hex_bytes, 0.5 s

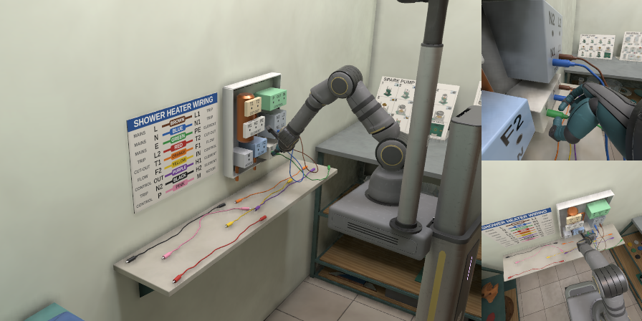R 146 686 1823, -50 73 46, 68 0 73, 8, tips 13 23 91, 15 49 93, 6 38 53. Base. Camera 835, 0 37 93, 100 -1 0

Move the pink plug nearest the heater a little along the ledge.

81D800773800800800E668108328007FF8087ED8007F8856800800800
